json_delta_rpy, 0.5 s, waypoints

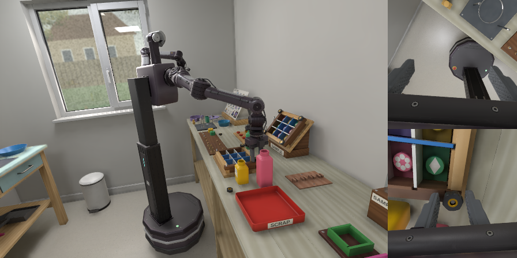R 161 -731 72, 0 0 -100, 95 -33 0, 37. L 443 255 406, 0 0 -100, 0 -100 0, 110. Base. Camera -640 -1281 552, 57 76 -30, 78 -62 -10

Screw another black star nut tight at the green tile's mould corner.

{"right": {"position": {"x": -0.5, "y": -1.6, "z": -0.3}, "rotation": {"roll": 0.1, "pitch": 0.1, "yaw": 23.5}}, "left": {"position": {"x": -0.2, "y": 0.6, "z": 0.0}, "rotation": {"roll": -0.1, "pitch": -0.1, "yaw": 0.0}}, "base": {"forward": 0.0, "left": -0.1, "turn_left": 0.0}}
